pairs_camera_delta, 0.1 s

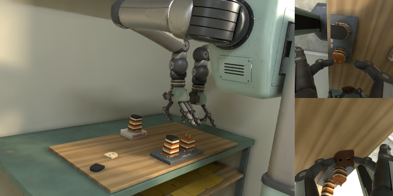R 219 111 1303, -9 98 18, 99 11 -8, 42, tips 0 -31 129, 23 90 139, 0 29 131, -23 91 138. L 124 98 1146, -1 99 14, -72 -10 68, 44, tips 0 32 129, 23 -98 133, 0 -29 131, -23 -93 137. Base. Camera 444, 10 -98 -18

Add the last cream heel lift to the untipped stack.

R: position x=-9 y=+4 z=-28 rotation rx=-0.9 ry=+8.3 rz=+1.5 grip=-15 thumb thumb_x=+0 thumb_y=+11 thumb_z=-4 index index_x=+0 index_y=+1 index_z=+0 middle middle_x=+0 middle_y=-18 middle_z=-7 ring ring_x=+0 ring_y=-6 ring_z=+4 | L: position x=-60 y=+2 z=-23 rotation rx=+0.9 ry=-1.6 rz=+0.9 grip=-1 thumb thumb_x=+0 thumb_y=+0 thumb_z=+0 index index_x=+0 index_y=-3 index_z=-3 middle middle_x=+0 middle_y=+0 middle_z=+0 ring ring_x=+0 ring_y=-11 ring_z=-9 | base forward=+0 left=+0 turn_left=+0.0
